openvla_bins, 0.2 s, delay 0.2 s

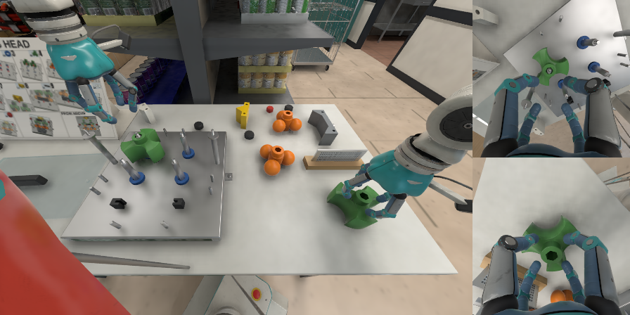R 287 86 351, -1 64 76, -99 -11 9, 54, tips 0 -34 123, 33 0 123, 0 34 123, -34 0 123. L -264 -106 345, 1 64 77, 98 -17 13, 54, tips 0 34 123, 33 0 123, 0 -34 123, -33 0 123. Base. Head 30 50. Camera 1211, 0 -64 -77

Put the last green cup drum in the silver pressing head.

128 128 128 128 128 128 50 128 132 128 125 128 128 128 125 128 131 128 128 128 128 128 128 128 128 109 128 128 128 128 128 128 128 128 128 128 128 128 128 128 128 128 128
